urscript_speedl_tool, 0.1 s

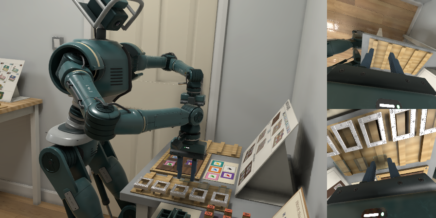R 102 444 978, 0 100 0, -95 0 30, 33. L 157 376 1475, 0 100 1, 96 0 -29, 43. Base. Camera 1282, 1 22 98, 100 -6 0

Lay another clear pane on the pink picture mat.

speedl(in_tool([-0.077, 0.057, -0.040, 0.00, 0.00, 0.00]), a=5) # right
rq_move(192) # right
speedl(in_tool([0.000, 0.000, 0.000, 0.00, 0.00, 0.00]), a=5) # left
rq_move(155) # left
set_base([0.000, 0.000, 0.00])
